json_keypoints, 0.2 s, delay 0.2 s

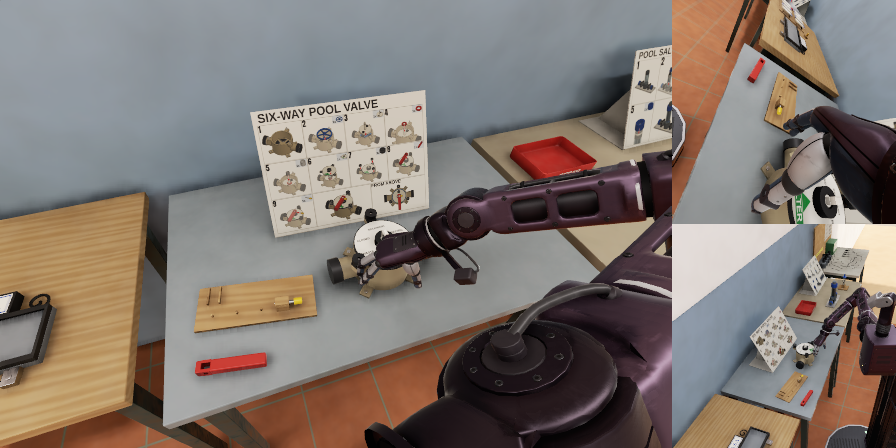R 305 -321 952, -1 -1 -100, 70 71 -1, 81, tips 13 -10 103, 20 89 104, 5 89 105, -8 33 55, -18 33 50. Base. Camera 112 -51 1463, 53 -40 -75, -61 -79 0
{"arm": {"points": [306.1, -319.8, 1071.7, 270.0, -356.7, 952.2, 340.8, -285.3, 951.2], "thumb": [12.8, -10.3, 103.2], "index": [19.8, 89.3, 104.3], "middle": [4.9, 89.0, 105.5], "ring": [-8.4, 33.4, 55.2], "little": [-18.1, 32.5, 50.0]}, "base": [0.0, 0.0, 0.000]}

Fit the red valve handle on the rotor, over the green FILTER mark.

{"arm": {"points": [320.1, -278.6, 1063.6, 301.5, -309.7, 943.9, 338.2, -249.4, 943.3], "thumb": [12.9, 12.1, 104.4], "index": [19.7, 70.0, 105.5], "middle": [4.9, 71.0, 105.5], "little": [-17.9, 32.5, 50.1]}, "base": [0.1, -0.1, 0.000]}
